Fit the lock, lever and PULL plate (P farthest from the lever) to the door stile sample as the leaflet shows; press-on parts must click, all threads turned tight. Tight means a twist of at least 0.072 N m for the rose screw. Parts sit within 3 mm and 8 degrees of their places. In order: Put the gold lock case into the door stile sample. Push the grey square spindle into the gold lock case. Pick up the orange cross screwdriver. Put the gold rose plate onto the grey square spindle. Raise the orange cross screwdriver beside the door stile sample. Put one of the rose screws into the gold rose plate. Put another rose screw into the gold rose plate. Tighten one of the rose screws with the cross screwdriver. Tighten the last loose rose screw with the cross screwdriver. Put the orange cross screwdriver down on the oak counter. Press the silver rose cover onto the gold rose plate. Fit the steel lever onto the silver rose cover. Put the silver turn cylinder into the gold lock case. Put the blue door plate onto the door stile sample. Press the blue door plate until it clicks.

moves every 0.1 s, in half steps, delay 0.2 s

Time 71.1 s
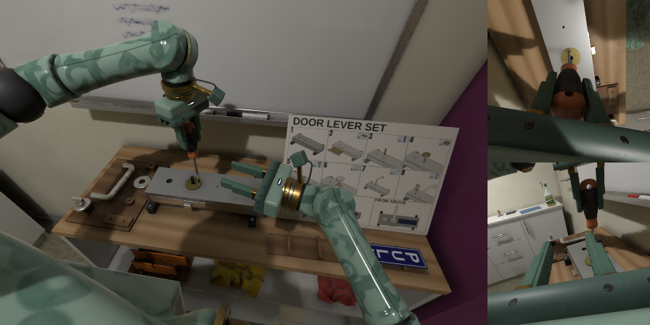C544 R492590341409500541541498591043e563609251 L469588363500600499425500433033e400549345

L499504496498624500500
L498504498498624500500e506518499
L498504498498624500500e504508499
L498502498498616500500
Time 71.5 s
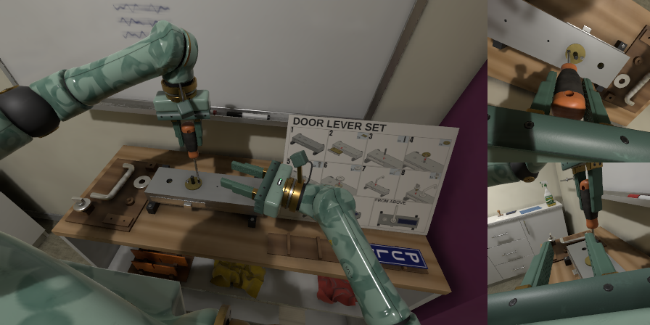C544 R492590341409500541541498591043e563609251 L469588363500600500400500506033e402555345

L499494496498574502500
L498484498498520502500
L498484498498458502500
L500492498500408502500
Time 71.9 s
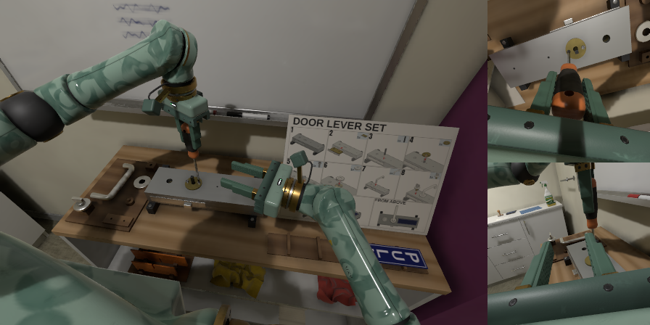C544 R492590341409500541541498591043e562609251 L469588363500600499424501565033e403558345

L500498500500386502500e489464502
L498498500500382500500
L498496498500380500500
L500496498500382502500
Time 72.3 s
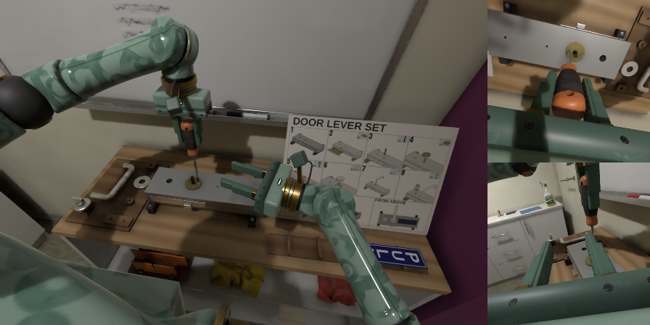C544 R492590341409500541541498591043e562609251 L468587363500600498400500507033e402550345

L500498498500382502500
L500498498500382502500
L498496500500382500500
L498496498500384500500
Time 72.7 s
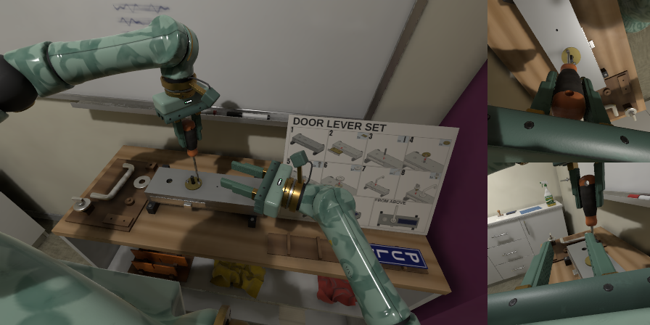C544 R492590341409500541541498591043e562609251 L468587363500600498431499427033e400541345

L500498498500384502500
L500498498500382502500
L500498498500382502500
L500498498500382500500
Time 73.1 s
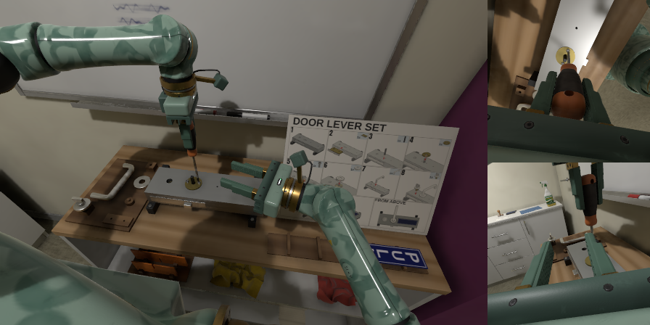C544 R492590341409500541541498591043e562609251 L468587363500600498510498400033e399532343

L500498500500382500500
L500498500500384500500
L500498500500382502500
L500498498500384502500e506480489
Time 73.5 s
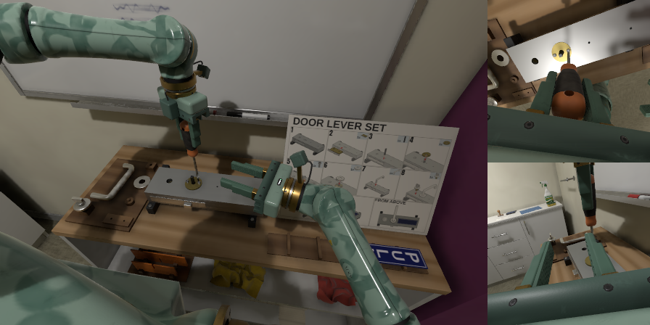C544 R492590341409500541541498591043e562609251 L469587363500600499583499444033e400524340

L500496500500382500500e501492496
L498498500500382500500e502496498
L500498500500382500500e503494497
L500500498500390500500
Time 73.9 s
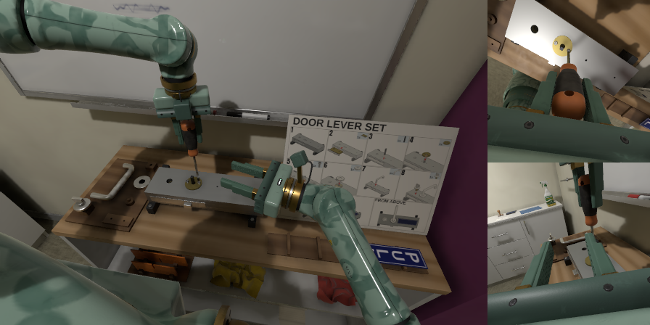C544 R492590341409500541541498591043e562609251 L469586363500600499597500526033e402519337

L500508498500430500500
L498516498500482500500
L498512500500546500500
L498504500500596500500
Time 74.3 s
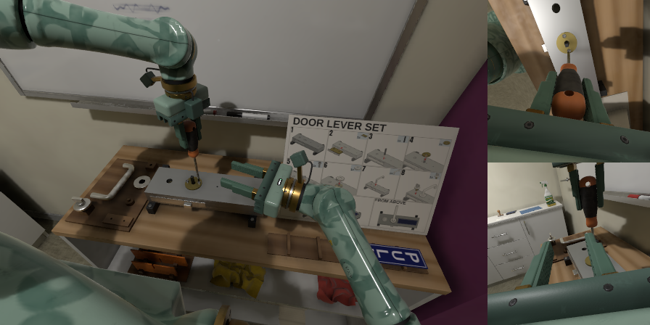C544 R492590341409500541541498591043e563609251 L469588362500600499562501578033e403516336

L498502500498618500500
L498502498498624498500
L498502498498624498500
L498502498500626498500
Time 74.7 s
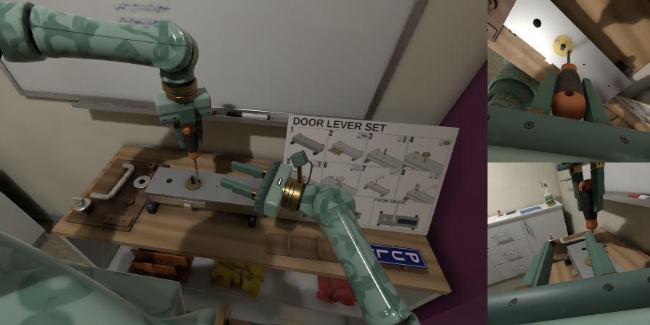C544 R492590341409500541541498591043e563609251 L469589363500600499597500523033e401523339

L498502498498626500500
L498502500498624500500
L498502498498624500500
L498504498498624498500
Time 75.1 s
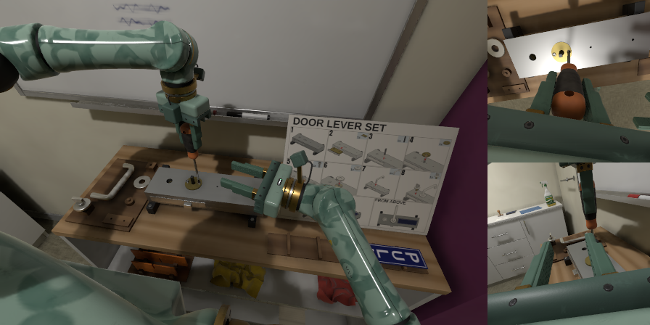C544 R492590341409500541541498591043e563609251 L468589363500600499578499438033e399532343

L498504498498624500500
L500504498498624500500
L500504498498624500500
L498504498498624500500
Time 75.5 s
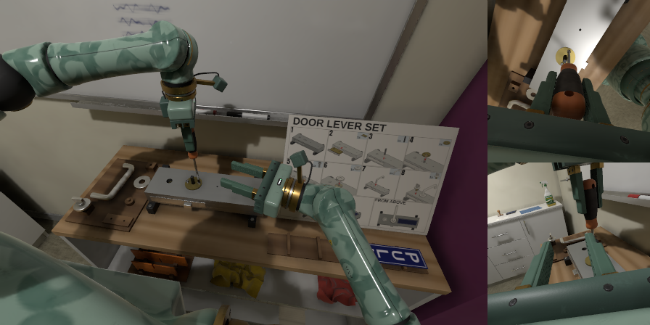C544 R492590341409500541541498591043e563609251 L468589363500600499500499400033e399541345

L498504498498624498500
L498504498498624500500
L498504498498624500500
L498504498498624500500
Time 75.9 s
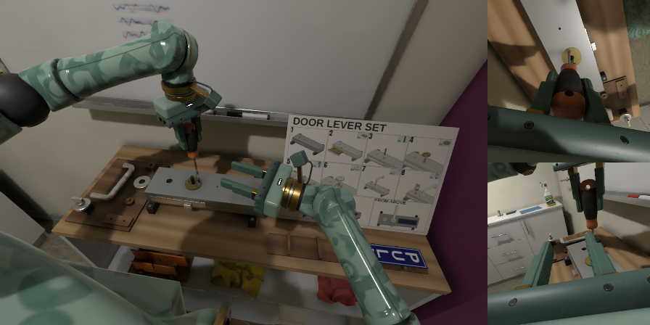C544 R492590341409500541541498591043e563609251 L468589363500600500422500437033e400549345

L498504498498622500500e509522498
L498504498498624500500e504506499
L498504498498626500500e502498500
L498504498498616502500e502500500
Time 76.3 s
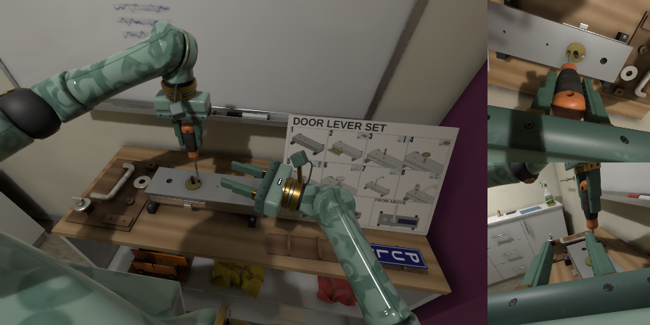C544 R492590341409500541541498591043e563609251 L469589363501600500402501521033e402556345

L498504498498574502500
L498504498498530502500
hold
hold
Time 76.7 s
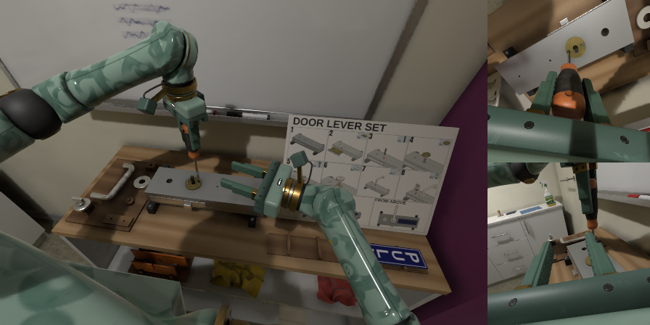C544 R492590341409500541541498591043e563610251 L469589363501600500436501577033e402556345

L498494498
L498486498498492502500
L498484498498452502500
L498492498500408502500
L498496500500386502500
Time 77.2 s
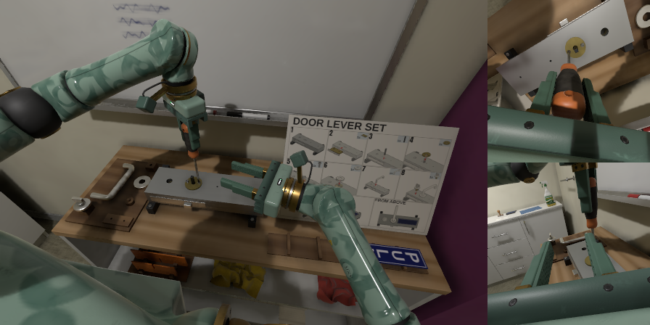C544 R492590341409500541541498591043e563610251 L469588363500600499435501576033e402555345

L500498500500382500500
L500498500500382500500
L498498498500384502500
L498498498500384502500
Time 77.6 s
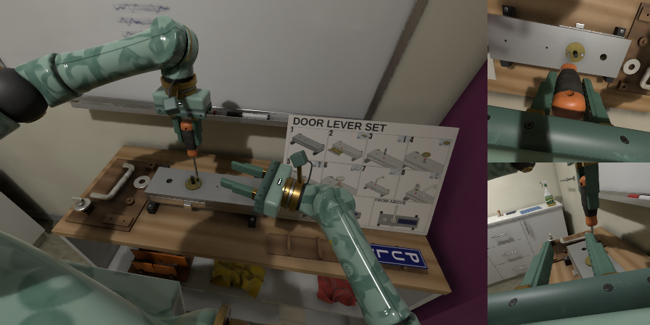C544 R492590341409500541541498591043e563609251 L468587363500600498401500511033e400546345

L500498498500382502500
L500498498500382502500
L500496498500384502500
L500496498500384500500
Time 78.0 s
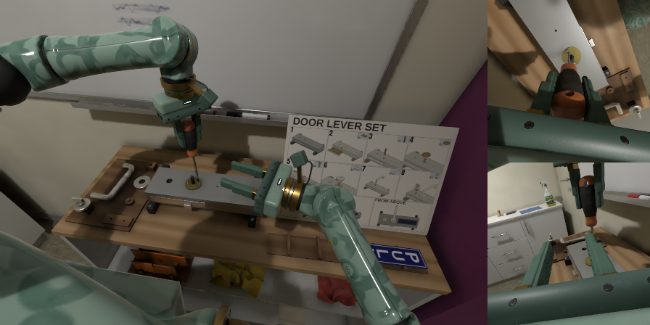C544 R492590341409500541541498591043e563609251 L468587363500600498427499431033e399537344

L498498500500382500500
L498498500500384502500
L500498500500384502500
L500498498500382500500
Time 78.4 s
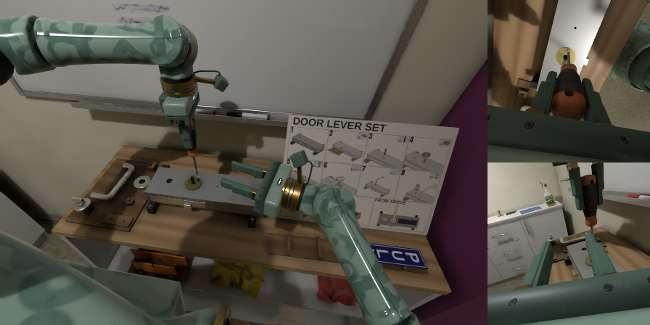C544 R492590341409500541541498591043e563609251 L468587362501600498505498400033e399528342

L500498498500380500500
L500496498500384502500e513474486
L500496500500384502500e503494497
L500500500500384500500e498502502
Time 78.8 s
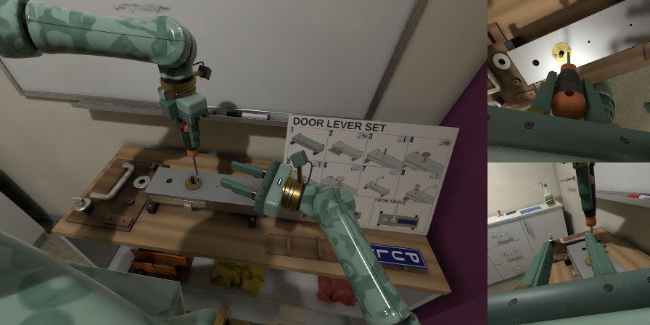C544 R492590341409500541541498591043e563609251 L468587362501600498579499439033e401520338

L500500500500380500500e498500500
L500500498500380500500e498496498
L500498498500390502500
L498506498500430500500
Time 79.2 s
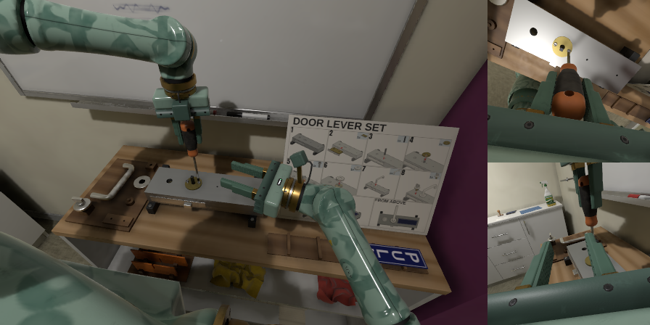C544 R492590341409500541541498591043e563610251 L468587363500600499598500521033e402519337

L500516500500480500500
L500514500500546500500
L500506500500596500500
L498504498500618498500
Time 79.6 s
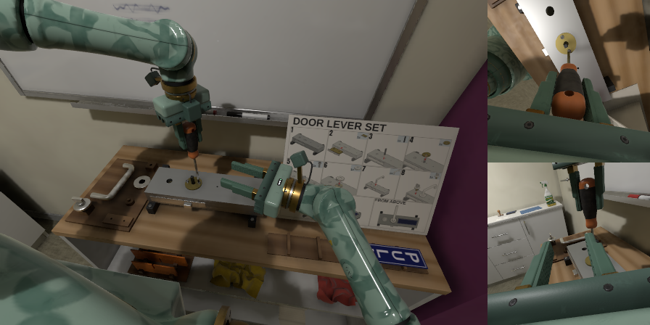C544 R492590341409500541541498591043e562609251 L469589363500600499575500566033e403517337

L498504500498622498500
L498504500498624498500
L498504498498624498500
L498504498498624498500
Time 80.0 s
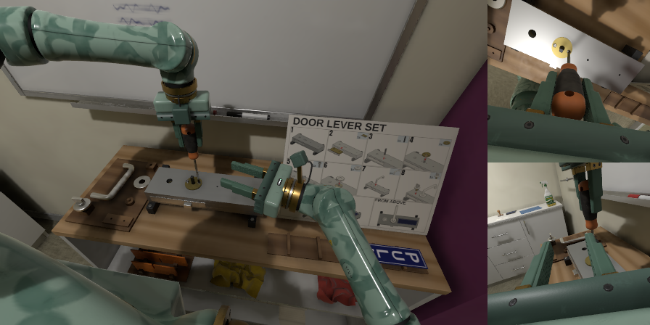C544 R492590341409500541541498591043e562609251 L469589363500600499599500484033e400528341

L498504498498624500500
L498504498498626500500
L498504498498626500500
L498504498498624500500
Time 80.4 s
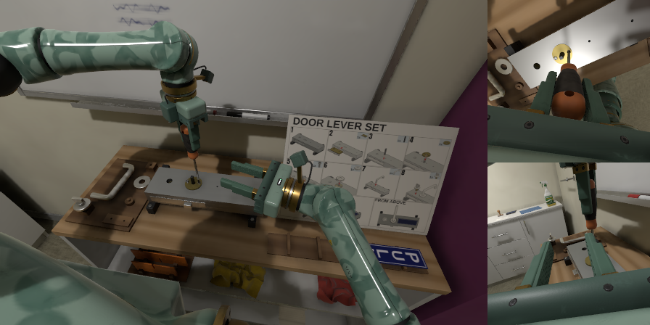C544 R492590341409500541541498591043e562609251 L468589363500600499559499419033e399535343

L498504498498626500500
L498504498498624500500
L498504498498626500500
L498504498498626500500
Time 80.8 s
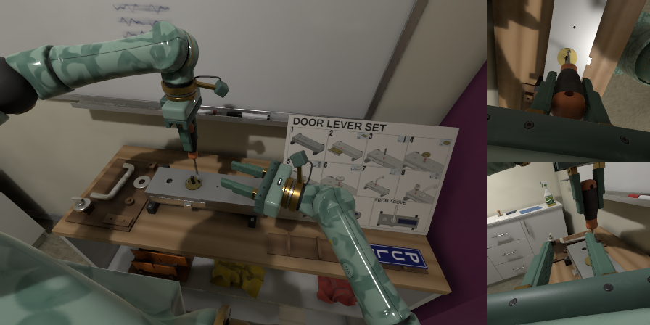C544 R492590341409500541541498591043e562609251 L468589363500600500474500404033e399543345

L498504498498626500500
L498504498498624500500
L498504498498624500500
L498504498498624500500e508516500
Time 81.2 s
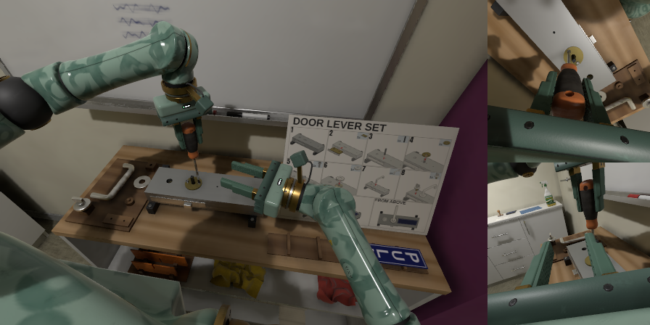C544 R492590341409500541541498591043e562609251 L469589363500600500408500461033e401552345

L498504498498624500500e502502500
L498504498498624500500e502502500
L498504498498616502500
L498494498498574502500
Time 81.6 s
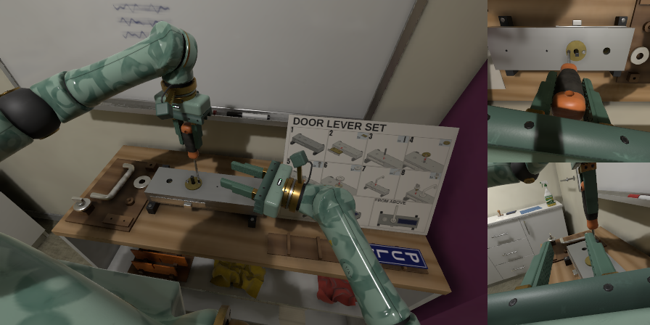C544 R492590341409500541541498591043e562609251 L469589363501600500412501548033e402556345

L498486498498520502500
L498486498498458502500
L500492498500410500500
L500496500502386500500e487464501
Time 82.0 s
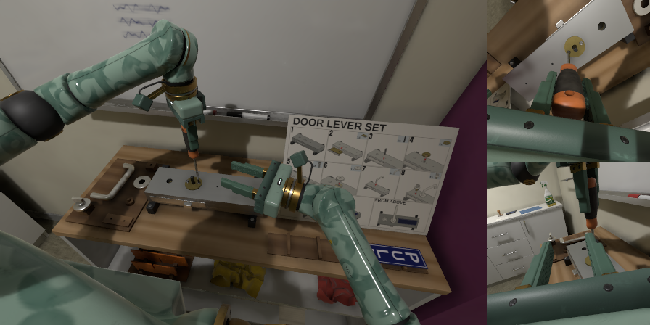C544 R492590341409500541541498591043e563609251 L468588363500600499448501585033e403557345

L498498500500384502500
L498498500500384502500
L498498500500384502500
L500498498500382500500
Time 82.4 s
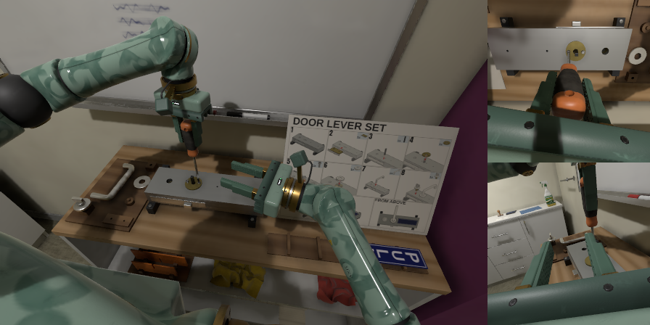C544 R492590341409500541541498591043e562609251 L468587363500600499404500527033e401549345

L500498498500382500500
L498496498500382502500
L498496500500382502500
L500498498500382502500
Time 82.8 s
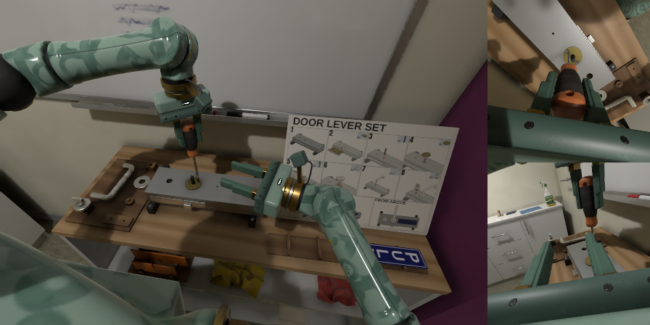C544 R492590341409500541541498591043e562609251 L468587363500600498417499445033e399540344

L500498498500384500500
L500498498500382500500
L500498500500382502500
L500498498500382502500
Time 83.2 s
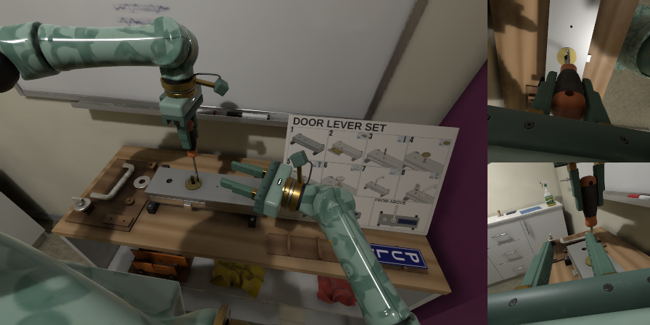C544 R492590341409500541541498591043e562609251 L468587363500600498488498401033e399531342

L500498498500382500500
L500498498500384500500
L498498500500382500500e511474488
L500498500500384502500e504488493
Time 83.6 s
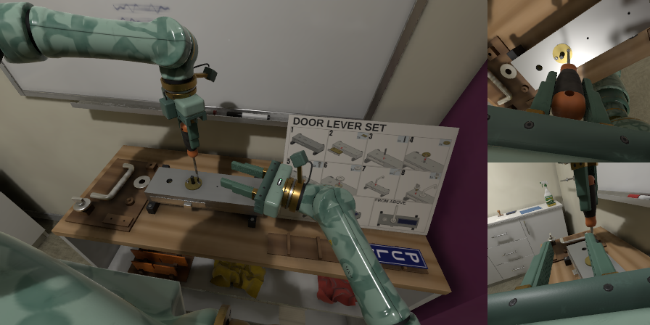C544 R492590341409500541541498591043e562609251 L469587362500600499568499427033e401522339

L500498498498382502500e500498498
L500496498500382500500e500502502
L500498498500388500500e498502502
L500500500500432500500
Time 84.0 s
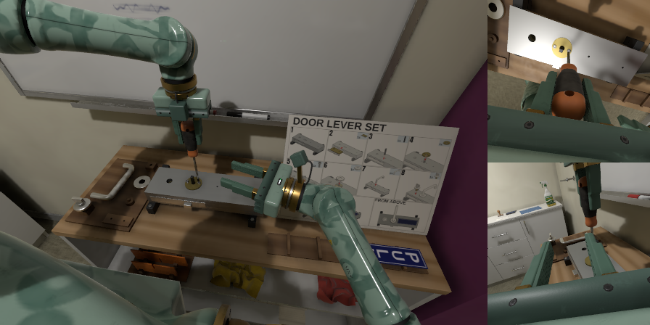C544 R492590341409500541541498591043e562609251 L469587363500600498599500515033e402519337

L500500500500474500500
hold
hold
L500504500500500502500
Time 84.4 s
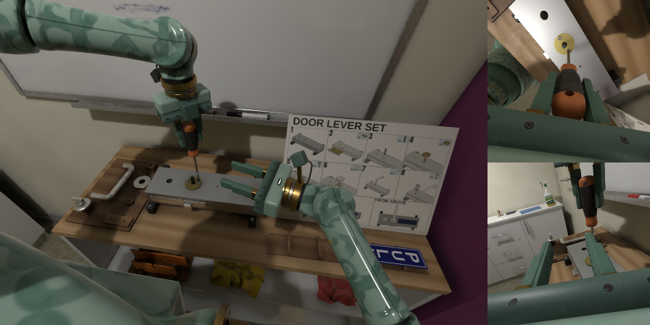C544 R492590341409500541541498591043e562609251 L469587363500600499584500554033e402519337

L500512502498508502500
L500510502498550500500
L500502502498594498500
L500500500498618498500
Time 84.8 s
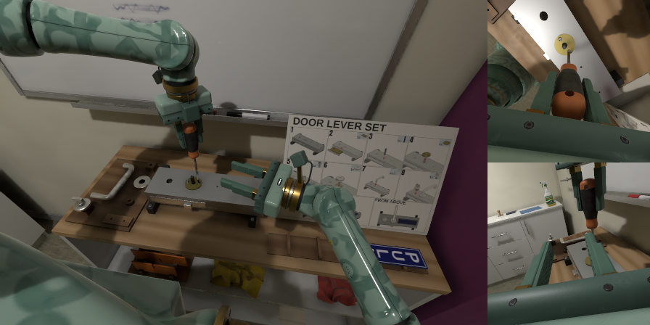C544 R492590341409500541541498591043e562609251 L469589363500600498587501549033e403520338

L500500498500620498500
L500500498500622498500
L500502498498622498500
L498502498498620498500
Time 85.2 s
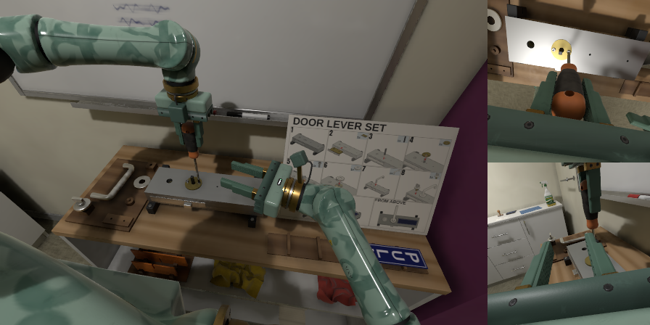C544 R492590341409500541541498591043e562609251 L469589363499600498594500467033e401528341

L498502498498622498500
L498502498498622498500
L500500498498622498500
L500500498498622498500
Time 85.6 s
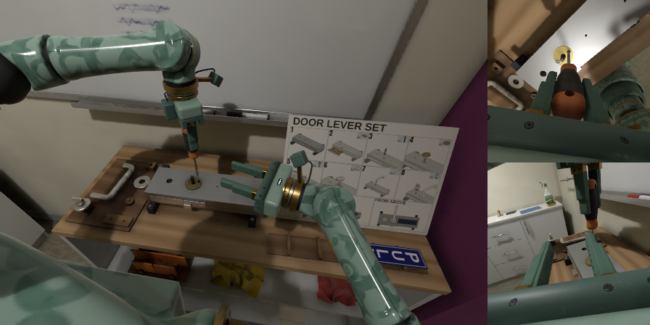C544 R492590341409500541541498591043e562609251 L469589363500600498523499403033e400539344

L498500498498622498500
L498500498498622498500
L499500496498622498500
L499500496498624498500e512546501
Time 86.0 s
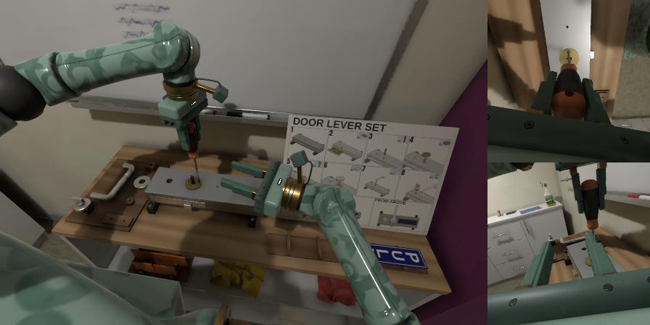C544 R492590341409500541541498591043e562609251 L469589363500600499438499421033e401548345

L498500498498622498500
L498500498496620499500e509522498
L500500498498620500500e505508497
L499500496498622498500e502498500
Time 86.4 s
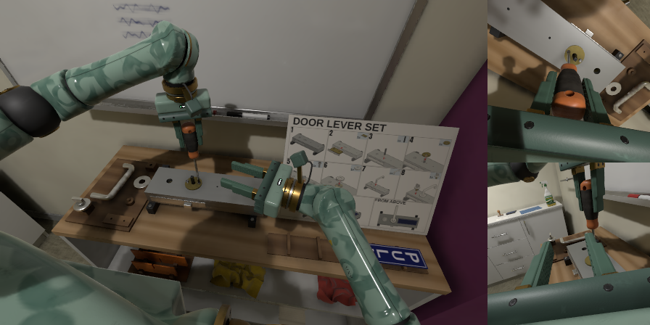C544 R492590341409500541541498591043e563609251 L469589363500600498401500489033e402555345

L498500498498622498500e498492502
L498500498498622500500e500496500
L500498498498614500500
L498490498498572500500
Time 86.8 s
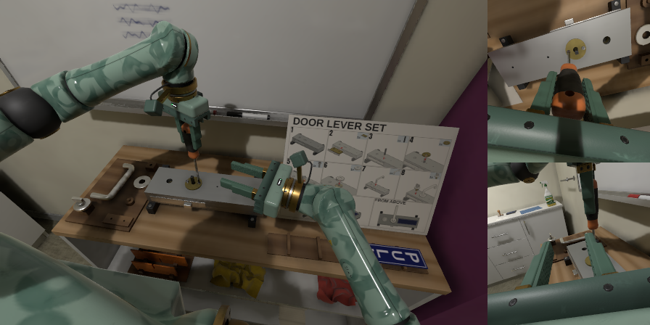C544 R492590341409500541541498591043e562609251 L469589363500600499429501570033e402556345

L498482498498520500500
L498484498498456502500
L500494498500408502500
L500498500502386502500
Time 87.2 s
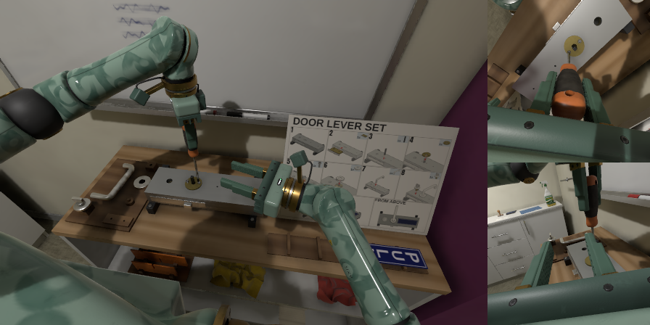C544 R492590341409500541541498591043e562609251 L469587363500600497460502592033e403556345

L500498500502382502500
L500496500502382502500
L500498498500382502500
L498498498500382502500
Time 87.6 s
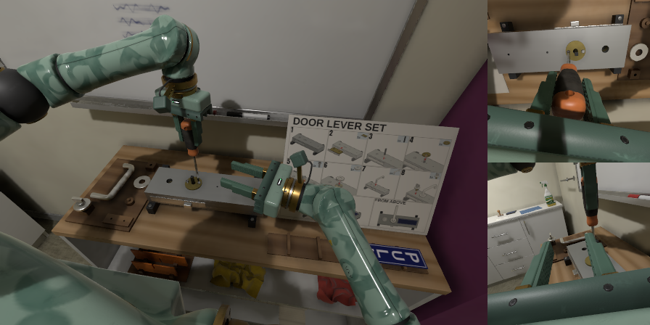C544 R492590341409500541541498591043e562609251 L469587363500600498403500522033e401545345

L498498500502382502500
L500496498502384502500
L500496498500384502500
L500498500500384502500
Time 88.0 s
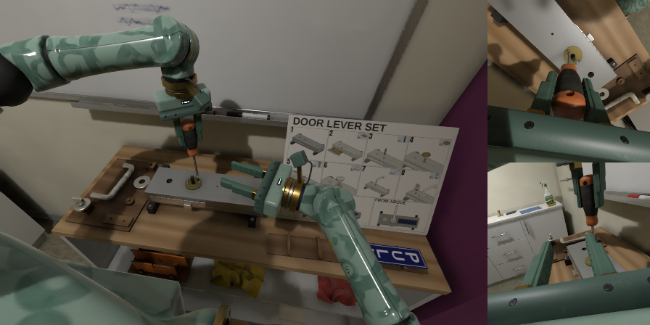C544 R492590341409500541541498591043e562609251 L469587363500600498414499449033e400538344

L500498500500382502500
L500498498500382502500
L500498498502382502500
L500498500502384502500
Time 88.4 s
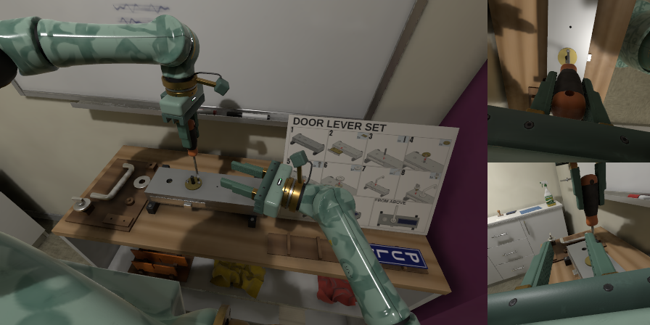C544 R492590341409500541541498591043e562609251 L469587363500600498483498401033e400530342

L500496500500382502500
L500496500500382502500e509472486
L500498500500382502500e505490495
L500500500500382502500e500500500
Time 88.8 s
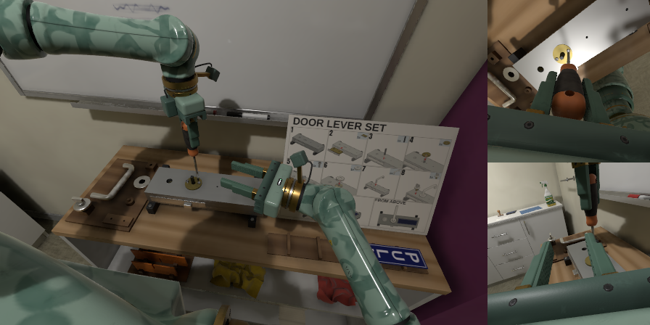C544 R492590341409500541541498591043e562609251 L469587363500600498564498423033e402522339

L498498500502382502500e500496498
L498498498502382502500e500496498
L500500498500390502500e501494496
L500508500500430500500
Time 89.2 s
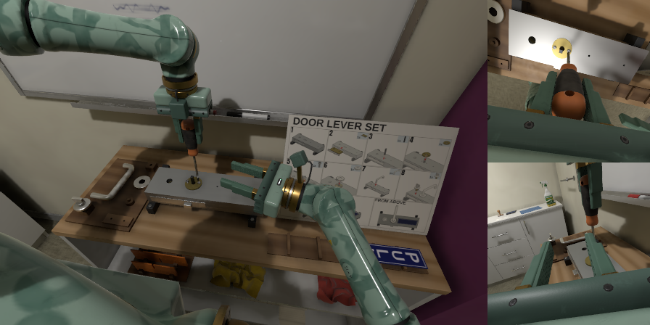C544 R492590341409500541541498591043e562609251 L469587363499600498600501499033e403520338

L498516500500482500500
L498512498500546500500
L500504498500596498500
L500500498498618498500
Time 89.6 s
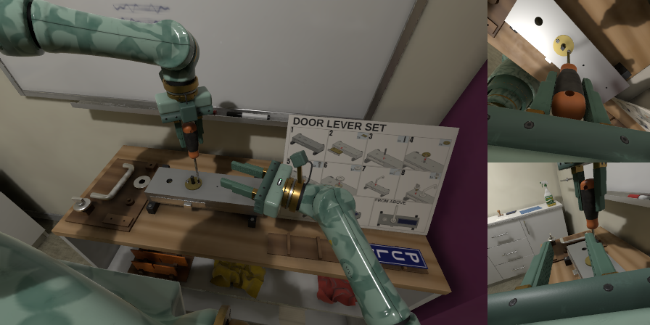C544 R492590341409500541541498591043e563609251 L469589363500600498594501534033e403520338

L498500498498620498500
L498500498498622498500
L498500498498622498500
L500500498498622498500
